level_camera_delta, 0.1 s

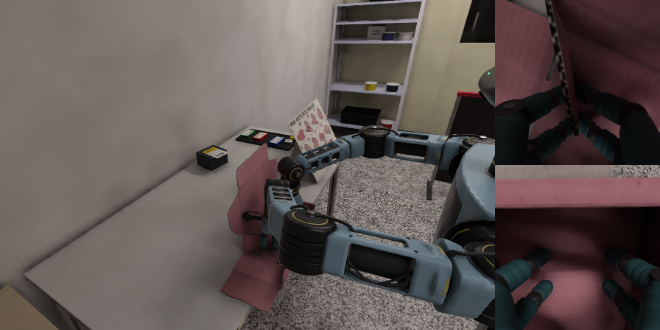R 116 659 764, 0 100 0, 89 0 -46, 51, tips 19 -34 131, 19 34 131, -19 34 131, -19 -34 131. L 35 662 661, -12 99 3, 10 -1 100, 0, tips 19 2 128, 19 -10 128, -19 -5 129, -19 5 129. Base. Camera 1501, -2 48 88, 100 5 0

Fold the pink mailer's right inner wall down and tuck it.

R499516501500500500501t500500500i500501500m500500500r500500500 L497513498499500500500t500492496i500513494m500515492r500484491 B500500500
